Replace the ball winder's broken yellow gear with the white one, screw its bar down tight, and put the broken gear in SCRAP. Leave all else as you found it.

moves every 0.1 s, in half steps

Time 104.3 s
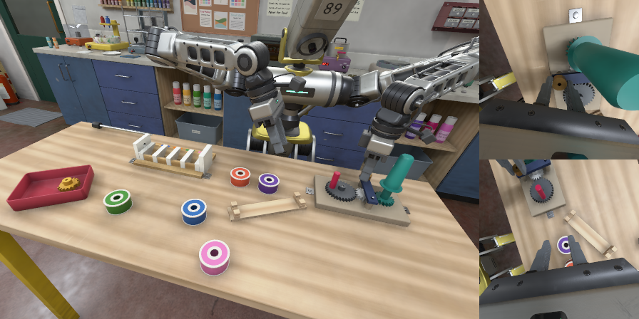C534 R530569365541590484464500407034e448522415 L589589365500600500435500424026e652517397

L502500498500612500500
L500500498500610500500e509524491
L500500498500610500500
L501500496500604500500
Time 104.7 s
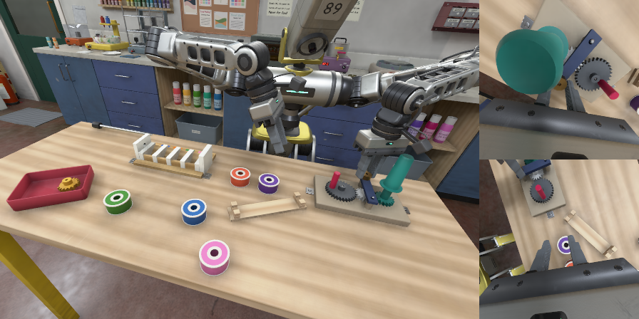C534 R530569365541590484464500407034e448522415 L590589365500600500400500496026e654522396

L501500496500566500500
L499500496500516500510
L496500498500456500500
L496500498500410500500e494488501
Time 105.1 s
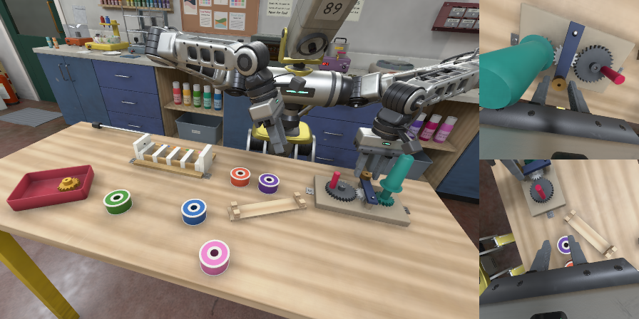C534 R530569365541590484464500407034e448522415 L590589364500600500401500511036e654522396

L498500500500392500500
L500500500500390500500
L498498500500390500500
L498500500500388500500e491482505
